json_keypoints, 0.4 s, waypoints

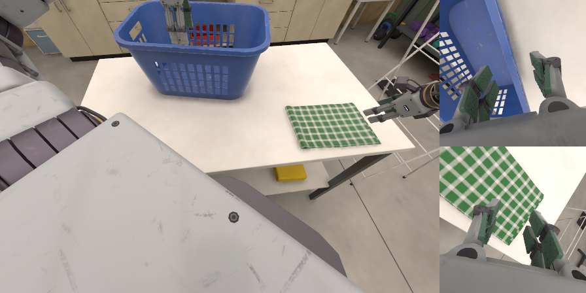R 744 -131 152, 40 30 -87, 88 -38 27, 52. L 476 495 327, 14 9 -99, -84 -51 -17, 66. Camera 81 44 592, 42 32 -85, 61 -79 0
{"right": {"points": [696.9, -167.2, 256.5, 712.6, -117.3, 142.7, 776.3, -144.7, 162.2]}, "left": {"points": [459.3, 484.1, 445.4, 440.2, 473.1, 319.8, 512.7, 517.2, 334.4]}}

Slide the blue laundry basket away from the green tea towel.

{"right": {"points": [752.9, -191.1, 196.5, 788.3, -116.9, 103.1, 833.6, -164.4, 105.6]}, "left": {"points": [459.5, 484.1, 445.5, 440.3, 473.0, 320.0, 512.9, 517.2, 334.6]}}
